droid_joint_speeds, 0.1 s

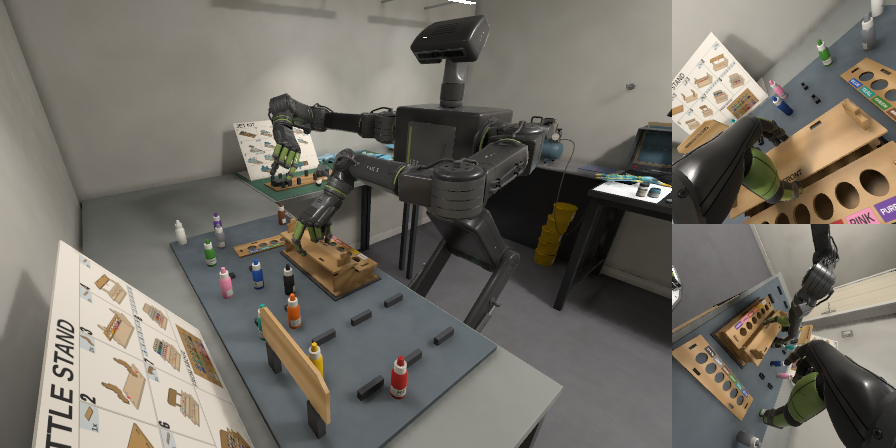R joints 91 76 -76 114 113 -60 -65, 450 -248 1022, 49 3 -87, -4 100 2, 52, tips 15 2 125, 15 92 126, 6 44 74, -10 40 66, -21 39 60. L joints 85 13 -92 104 47 -91 91, 476 -32 886, 1 3 -100, -100 -1 -1, 61, tips 15 -8 124, 24 -84 125, 6 -85 125, -10 -42 56, -22 -41 51. Torso joints 362. Base. Camera 850 588 1283, -53 -74 -42, -81 59 -1

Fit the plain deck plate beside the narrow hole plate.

[0.00, 0.00, 0.00, 0.00, 0.00, 0.00, 0.00, 0.46, 0.000, 0.000, 0.000, 0.000, 0.000, 0.000, 0.000, 0.000, 0.000, 0.000, 0.000, 0.000, 0.000, 0.000, 0.000, -0.05, 0.01, -0.04, -0.01, -0.06, 0.03, 0.02, 0.51, 0.000, 0.000, 0.000, 0.000, 0.000, 0.000, 0.000, 0.000, 0.000, 0.000, 0.000, 0.000, 0.000, 0.000, 0.000, 0.000, 0.000, 0.000, 0.00]
